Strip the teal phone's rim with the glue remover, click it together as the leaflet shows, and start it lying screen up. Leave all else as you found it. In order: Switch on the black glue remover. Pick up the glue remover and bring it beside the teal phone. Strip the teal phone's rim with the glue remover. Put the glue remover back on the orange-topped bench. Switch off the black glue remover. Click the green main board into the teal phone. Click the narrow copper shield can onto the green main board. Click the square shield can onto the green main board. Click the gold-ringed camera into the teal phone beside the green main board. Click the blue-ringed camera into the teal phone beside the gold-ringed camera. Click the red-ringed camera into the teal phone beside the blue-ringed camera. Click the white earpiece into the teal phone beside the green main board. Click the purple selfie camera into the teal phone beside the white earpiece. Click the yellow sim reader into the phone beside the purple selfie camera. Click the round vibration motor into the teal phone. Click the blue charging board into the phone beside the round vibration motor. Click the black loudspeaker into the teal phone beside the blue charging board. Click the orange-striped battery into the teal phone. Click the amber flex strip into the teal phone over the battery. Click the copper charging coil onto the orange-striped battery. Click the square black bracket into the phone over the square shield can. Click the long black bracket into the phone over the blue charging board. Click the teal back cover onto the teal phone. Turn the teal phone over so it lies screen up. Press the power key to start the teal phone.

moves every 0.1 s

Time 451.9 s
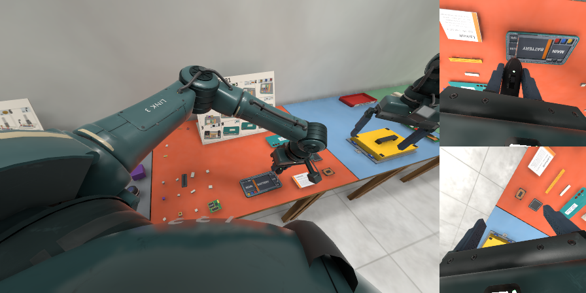C547 R623584331500600500412500548110e613534257 L557620331496597525401500485033e489544330 E528547

L502500501
hold
L502501500
L502501501
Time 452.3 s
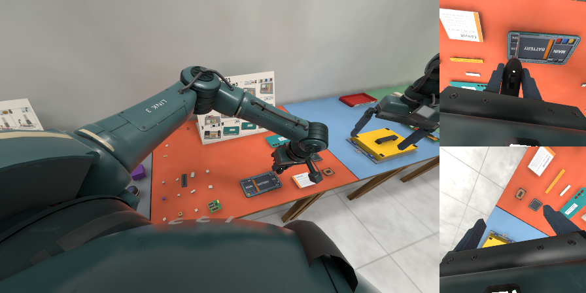C547 R623584331500600500412500548110e613534257 L557620331496597525401500485033e490544330 E528547

hold
L501500501
hold
hold
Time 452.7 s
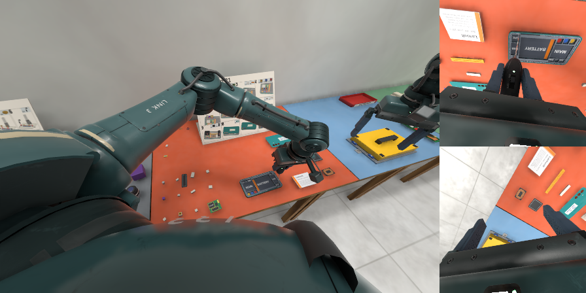C547 R623584331500600500412500548110e613534257 L558620331496597525401500485033e490544330 E528547

hold
hold
hold
hold
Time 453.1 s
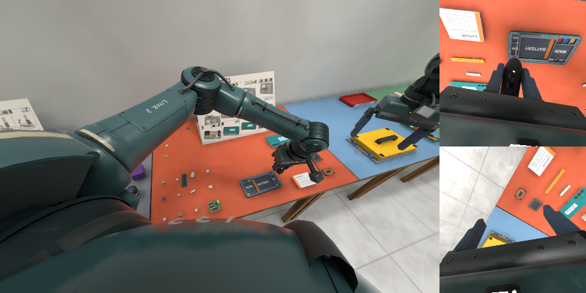C547 R623584331500600500412500548110e613534257 L558620332496597525401500485033e490544330 E528547

L501500500
L502500501
L502501501
L502500501
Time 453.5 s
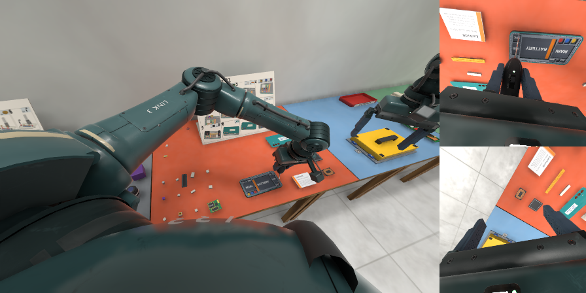C547 R623584331500600500412500548110e613534257 L558620332496597525401500485033e490544330 E528547

L502500500
L502500500
L502500501
hold
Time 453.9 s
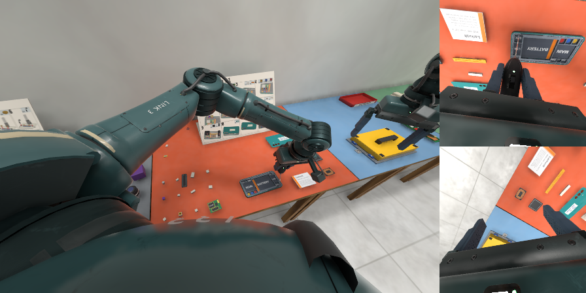C547 R623584331500600500412500548110e613534257 L559620332496597525401500485033e491544329 E528547

L502500501
hold
L502500500
L502500501
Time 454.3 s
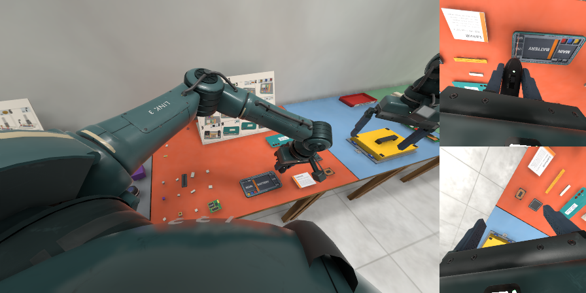C547 R623584331500600500412500548110e613534257 L560620332496597525401500485033e492544329 E528547

hold
L502500501
hold
L502500500
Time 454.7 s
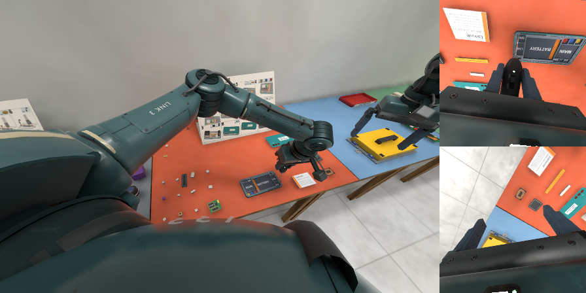C547 R623584331500600500412500548110e613534257 L561620333496597525401500485033e492545329 E528547

hold
L502500501
hold
hold
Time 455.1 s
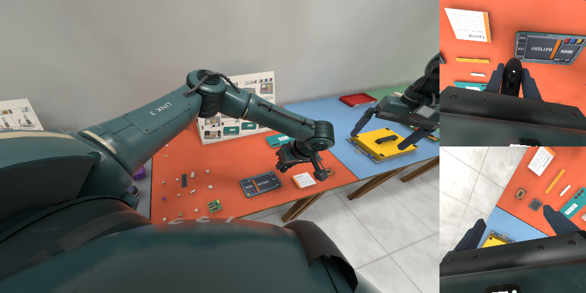C547 R623584331500600500412500548110e613534257 L561620333496597525401500485033e493545328 E528547

L501500501
hold
L501500501
L501500501
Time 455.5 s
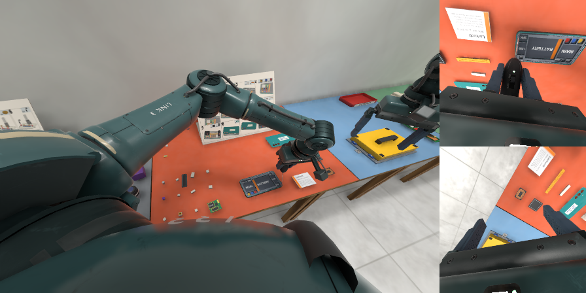C547 R623584331500600500412500548110e613534257 L562620333496597525401500485033e493545328 E528547

L501500501
L501501501
hold
L500500502
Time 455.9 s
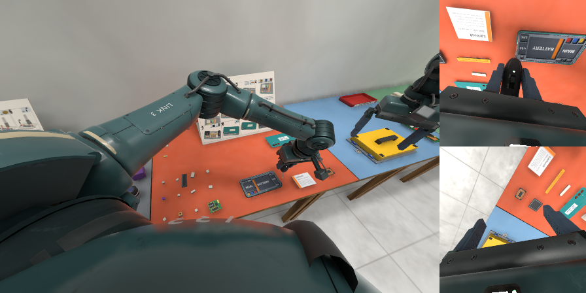C547 R623584331500600500412500548110e613534257 L562620334496597525401500485033e493545328 E528547

L500500502
L500500502
L500500502
hold
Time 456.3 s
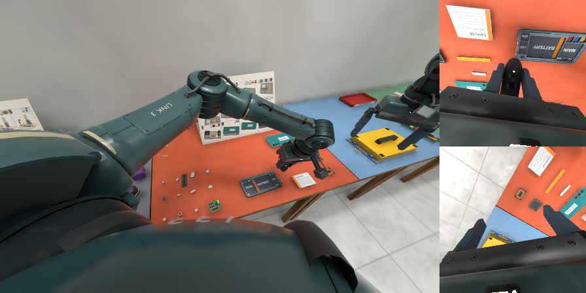C547 R623584331500600500412500548110e613534257 L562620334496597525401500485033e493545328 E528547

L500500502
hold
L499500502
L499500502
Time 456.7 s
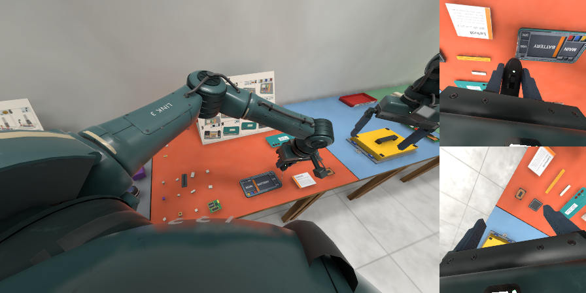C547 R623584331500600500412500548110e613534257 L562620335496597525401500485033e493545328 E528547

L499500502
L500500502
L500500502
L499500502
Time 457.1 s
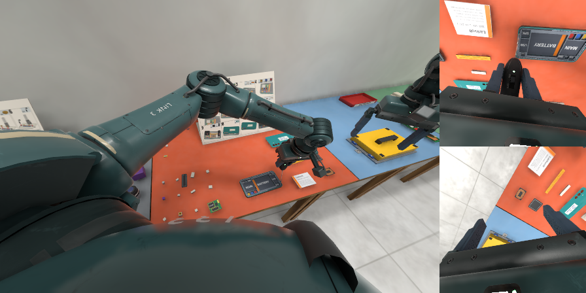C547 R623584331500600500412500548110e613534257 L562620336496597525401500485033e493545328 E528547

hold
L499500502
hold
L500500502
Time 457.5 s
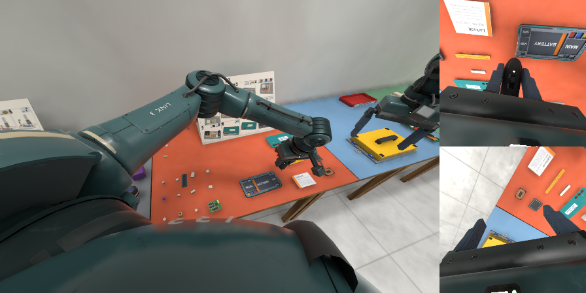C547 R623584331500600500412500548110e613534257 L561620336496597525401500485033e492545328 E528547

L500500502
L499500502
hold
L499500501
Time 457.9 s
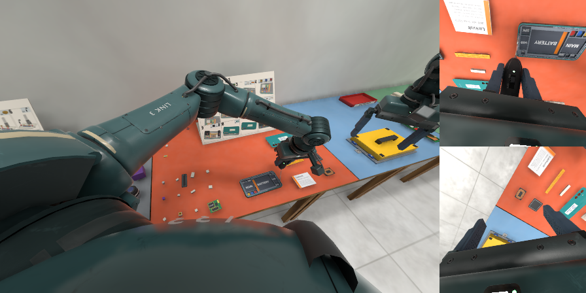C547 R623584331500600500412500548110e613534257 L561620337496597525401500485033e492545329 E528547

L500500501
hold
hold
hold
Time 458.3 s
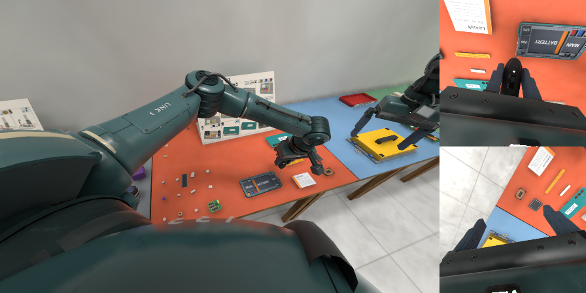C547 R623584331500600500412500548110e613534257 L561620337496597525401500485033e492545329 E528547

hold
hold
hold
hold
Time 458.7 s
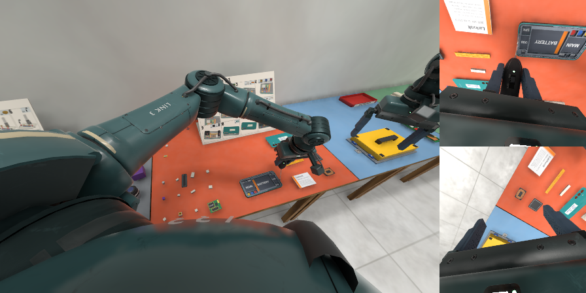C547 R623584331500600500412500548110e613534257 L561620337496597525401500485033e492545329 E528547

L499500501
hold
L499500502
hold
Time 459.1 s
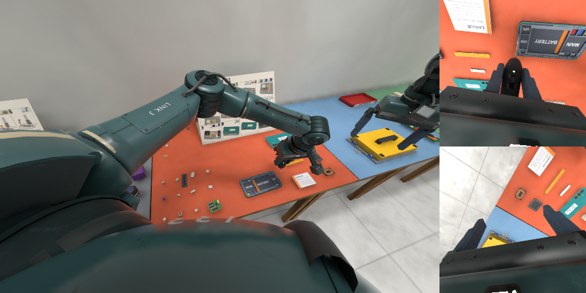C547 R623584331500600500412500548110e613534257 L561620338496597525401500485033e492545329 E528547

L499500502
hold
L499500502
hold
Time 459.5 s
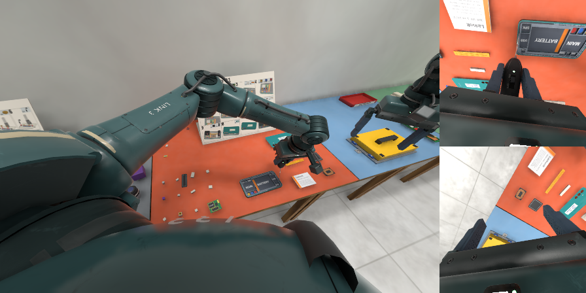C547 R623584331500600500412500548110e613534257 L561620338496597525401500485033e491545329 E528547

L500500502
L500501502
L499501502
L499501502
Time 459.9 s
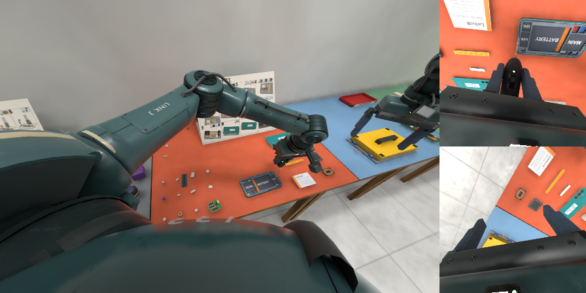C547 R623584331500600500412500548110e613534257 L561620339496597525401500485033e491546329 E528547

L499500502
L499500502
L499500502
L499501502
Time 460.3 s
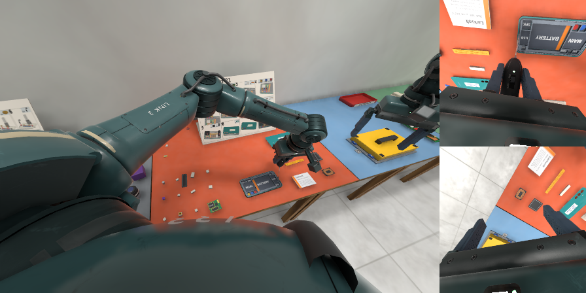C547 R623584331500600500412500548110e613534257 L560620340496597525401500485033e491546329 E528547

L499501502
L499500502
L499500502
L499500502
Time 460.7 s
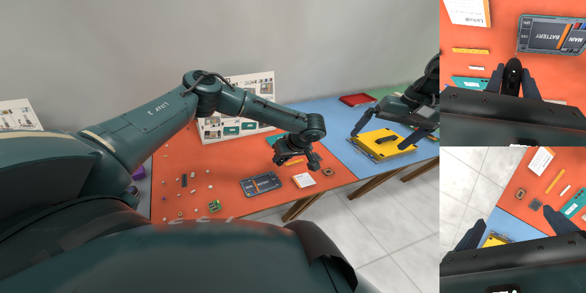C547 R623584331500600500412500548110e613534257 L560620341496597525401500485033e491546330 E528547

L499501502
L500501502
L500500502
L499500502
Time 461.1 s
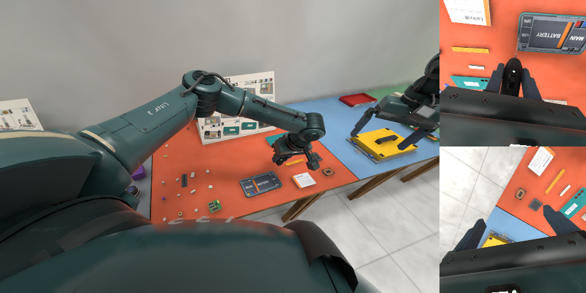C547 R623584331500600500412500548110e613534257 L560620341496597525401500485033e490546330 E528547

L499500502
L499501502
L499501502
L499500502
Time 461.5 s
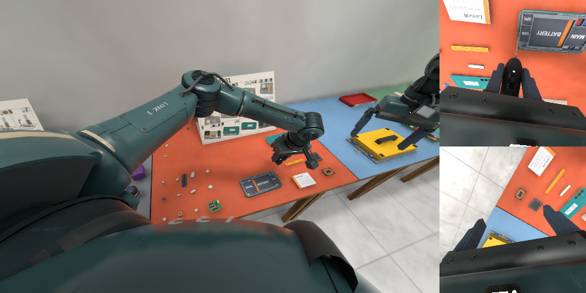C547 R623584331500600500412500548110e613534257 L559620342496597525401500485033e490546330 E528547

L499500502
hold
L500501502
L500501502
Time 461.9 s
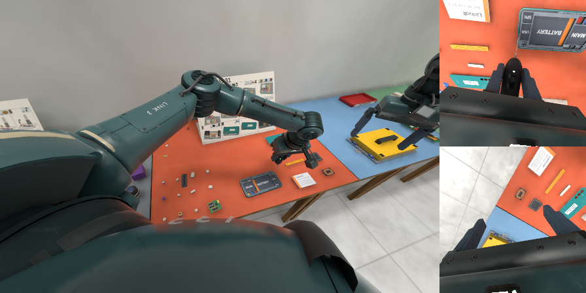C547 R623584331500600500412500548110e613534257 L559620343496597525401500485033e490546330 E528547

L499500502
L499500502
L499500502
L499501502
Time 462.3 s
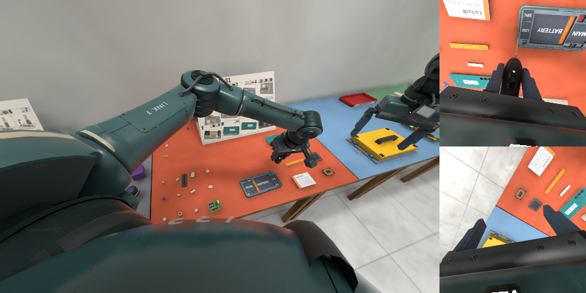C547 R623584331500600500412500548110e613534257 L559620344496597525401500485033e489546330 E528547

L499501502
L499500502
L499500502
L499500502
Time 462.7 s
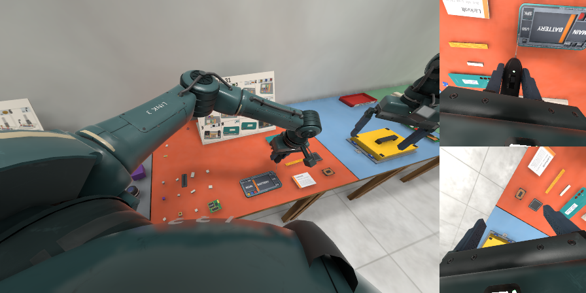C547 R623584331500600500412500548110e613534257 L559620344496597525401500485033e489546330 E528547

L499500502
L499501503
hold
L500500502
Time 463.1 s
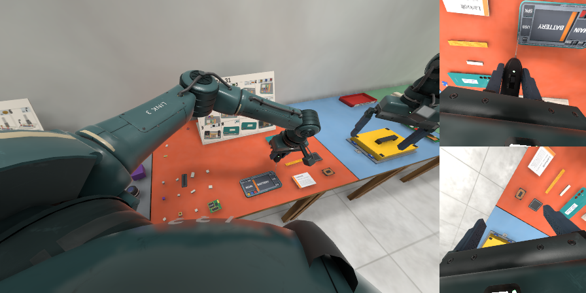C547 R623584331500600500412500548110e613534257 L558620345496597525401500485033e489546330 E528547

L499500502
hold
L499501502
hold
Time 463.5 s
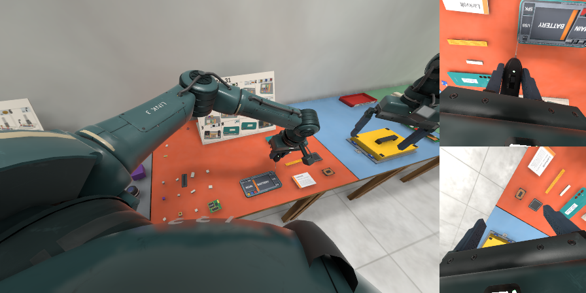C547 R623584331500600500412500548110e613534257 L558620346496597525401500485033e489546331 E528547

hold
hold
hold
hold
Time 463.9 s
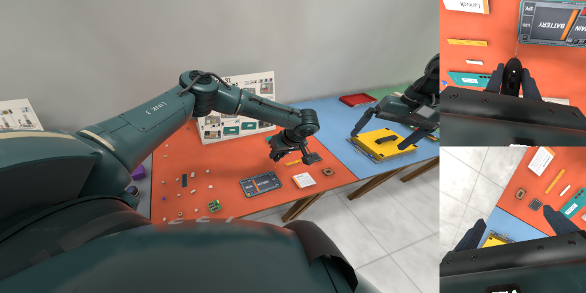C547 R623584331500600500412500548110e613534257 L558620346496597525401500485033e488546331 E528547

hold
hold
L499500501
L499500502
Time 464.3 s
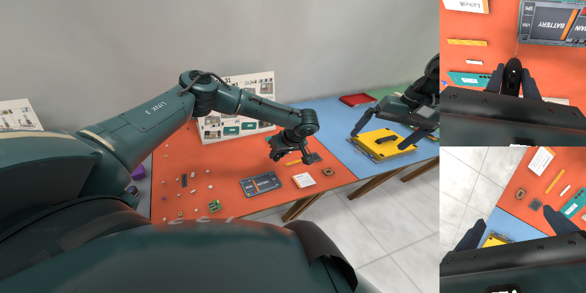C547 R623584331500600500412500548110e613534257 L558620346496597525401500485033e488546331 E528547

L499501503
L500501503
hold
L499501502
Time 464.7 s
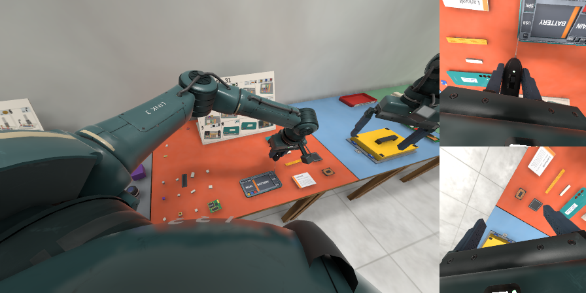C547 R623584331500600500412500548110e613534257 L558620347496597525401500485033e488546331 E528547

L499500502
L499500502
L499501502
L499501502
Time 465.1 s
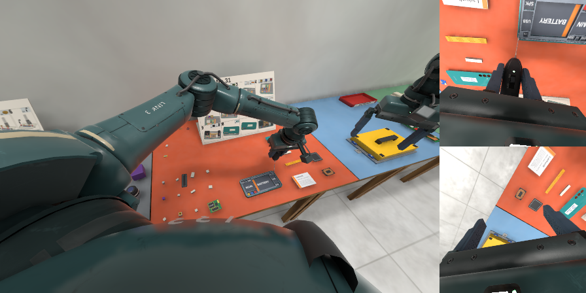C547 R623584331500600500412500548110e613534257 L558620348496597525401500485033e488546331 E528547

L499500503
hold
L499501502
hold
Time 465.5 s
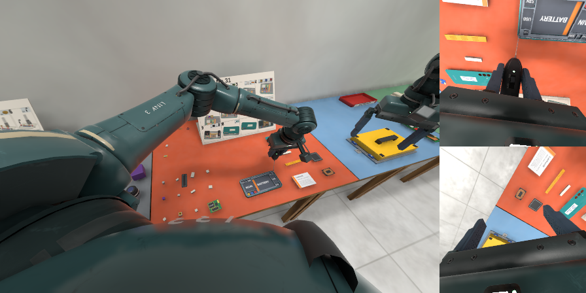C547 R623584331500600500412500548110e613534257 L557620348496597525401500485033e488546331 E528547

L499501502
L499501502
hold
L499500501
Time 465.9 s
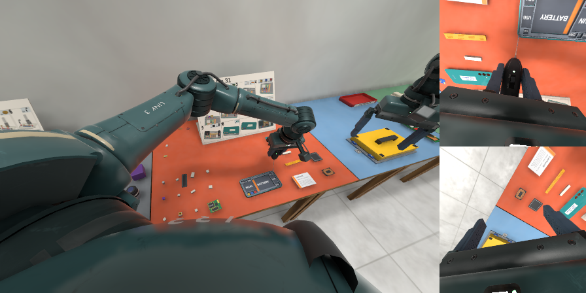C547 R623584331500600500412500548110e613534257 L557620349496597525401500485033e487546331 E528547

L498500501e501495500
L498501502e501495500
Le500499500
L499501501
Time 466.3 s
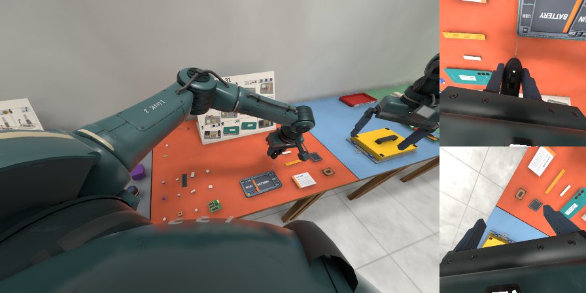C547 R623584331500600500412500548110e614534257 L557619349496597525401500485033e487545331 E528547

L498501501
hold
L498500500
L498500500
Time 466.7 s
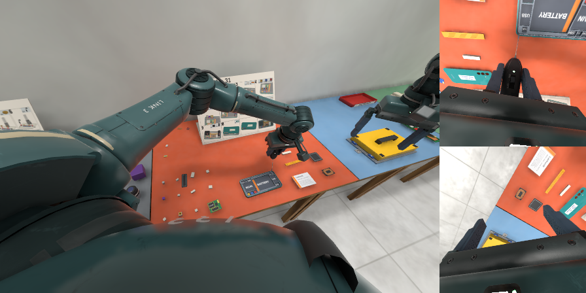C547 R623584331500600500412500548110e613534257 L556620349496597525401500485033e487545332 E528547

L498501500
L498501500
hold
L498501500
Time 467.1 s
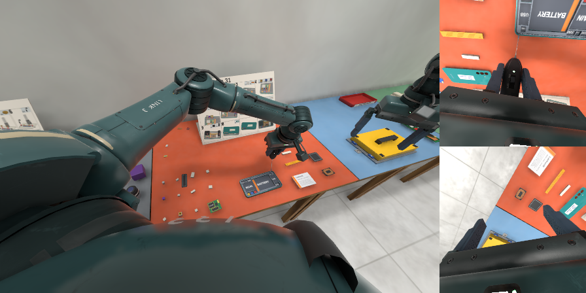C547 R623584331500600500412500548110e613534257 L555620349497597525401500485033e486545332 E528547

L498501500
L498500499
L498500499
L498501500
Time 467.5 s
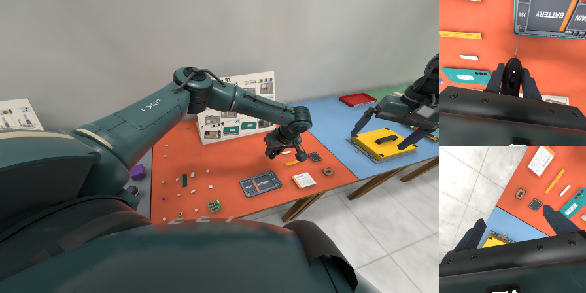C547 R623584331500600500412500548110e613534257 L554620349496597525401500485033e485545332 E528547

L498501500
L498501499
L498500499
L498500500
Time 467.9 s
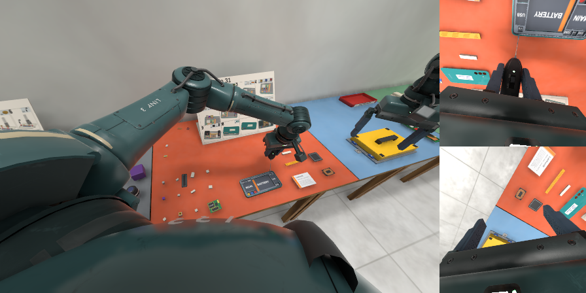C547 R623584331500600500412500548110e613534257 L554620349496597525401500485033e484545333 E528547

L498501500
L498501500
L498501500
L498500500
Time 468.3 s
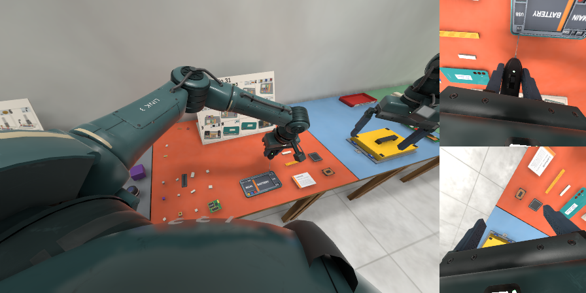C547 R623584331500600500412500548110e613534257 L553620349497597525401500485033e484545333 E528547

L498500499
L498501499
L498501499
hold
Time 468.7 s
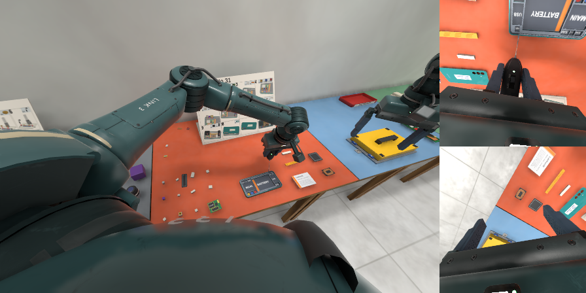C547 R623584331500600500412500548110e613534257 L552620348496597525401500485033e483545333 E528547

L498500500
L498500500
hold
hold
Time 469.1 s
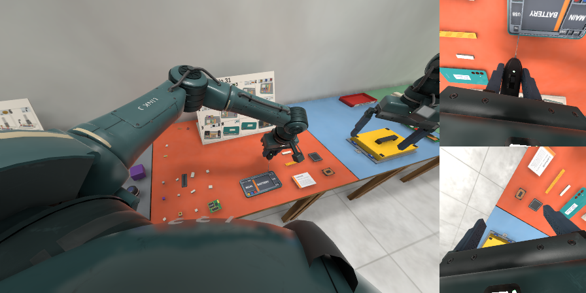C547 R623584331500600500412500548110e613534257 L552620348496597525401500485033e483544333 E528547

hold
hold
hold
hold
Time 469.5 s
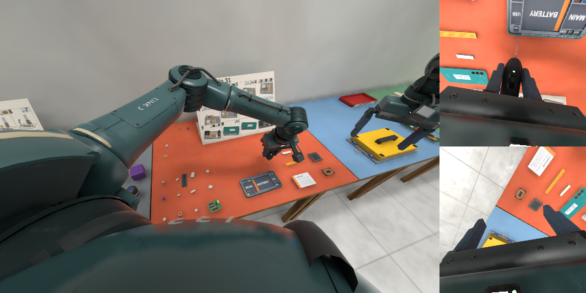C547 R623584331500600500412500548110e613534257 L552620348496597525401500485033e483544333 E528547

L499501500
hold
L498500500
L498500499
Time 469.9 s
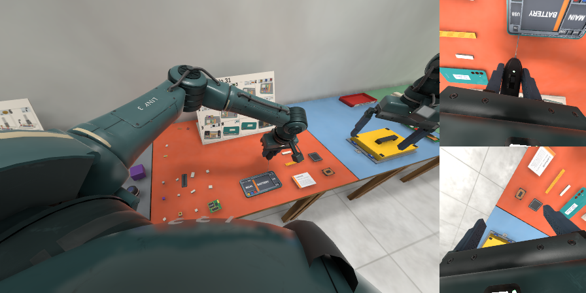C547 R623584331500600500412500548110e613534257 L551620348496597525401500485033e482544334 E528547

L498500500
L498500500
L498501500
L498501500
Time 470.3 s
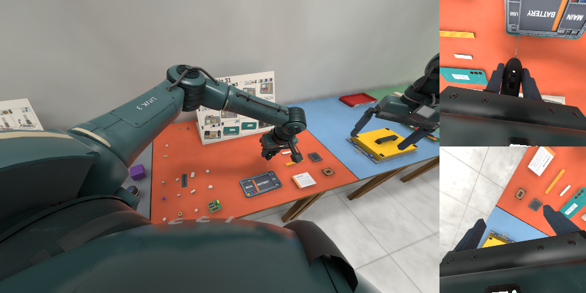C547 R623584331500600500412500548110e613534257 L550620348496597525401500485033e481544334 E528547

L498500499
L498500499
hold
L498500500
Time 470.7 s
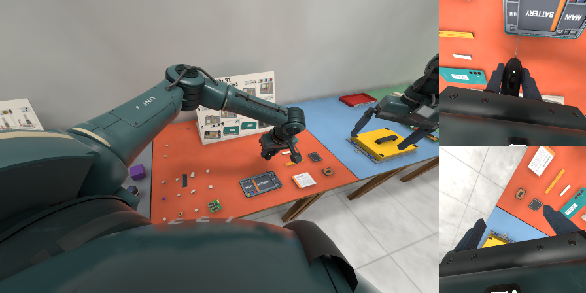C547 R623584331500600500412500548110e613534257 L550620348496597525401500485033e481544334 E528547

hold
L498500500
L498501499
L498501499
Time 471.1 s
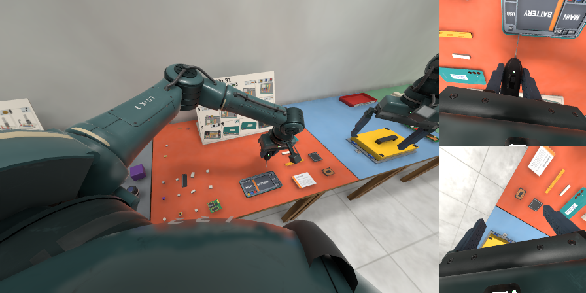C547 R623584331500600500412500548110e613534257 L549620347496597525401500485033e480544334 E528547

L498500500
L498500500
L498500499
L498500499
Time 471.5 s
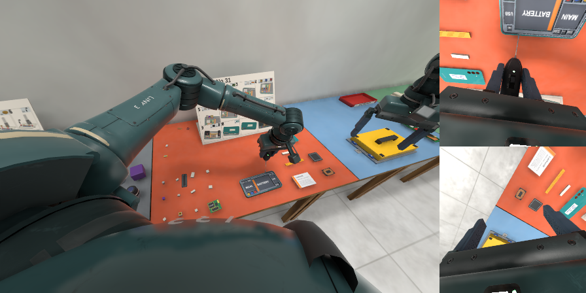C547 R623584331500600500412500548110e613534257 L548620347496597525401500485033e479544335 E528547

L498500500
L498501500
hold
L498500499
